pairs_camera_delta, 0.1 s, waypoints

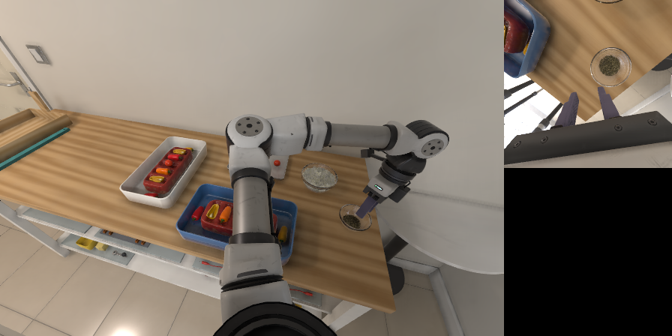R 312 115 553, -20 78 59, 79 -23 57, 37. Base. Head 16 43. Camera 561, 0 -73 -68

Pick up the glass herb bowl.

position x=+39 y=-16 z=+15 rotation rx=-1.0 ry=+3.0 rz=+4.8 grip=-5 | base forward=+0 left=-1 turn_left=+0.0 | head pan=-0.1 tilt=+0.0
